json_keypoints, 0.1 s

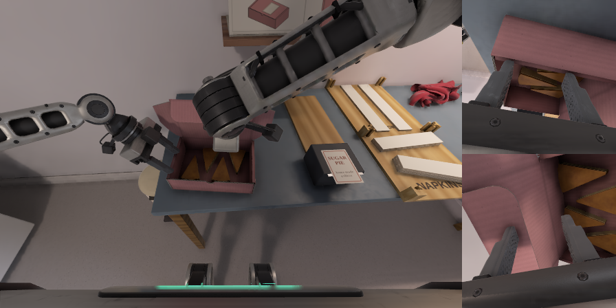R 421 1 183, 61 -4 -79, -79 5 -62, 54. L 400 172 81, -3 -55 -84, 100 -6 0, 60. Base. Head 0 53. Camera 113 0 489, 60 0 -80, 0 -100 0
{"right": {"points": [347.2, 6.7, 277.1, 449.8, -0.3, 205.3, 392.0, 3.2, 159.9]}, "left": {"points": [404.4, 237.5, 181.6, 440.0, 169.4, 81.3, 360.6, 174.6, 81.1]}, "base": [0.0, 0.0, 0.000], "head": [-0.002, 0.926]}

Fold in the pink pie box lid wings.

{"right": {"points": [366.7, 5.1, 319.6, 454.0, -1.1, 229.8, 388.9, 2.9, 196.2]}, "left": {"points": [404.1, 237.0, 175.2, 439.5, 169.4, 74.4, 360.1, 174.6, 74.4]}, "base": [0.1, 0.0, 0.000]}
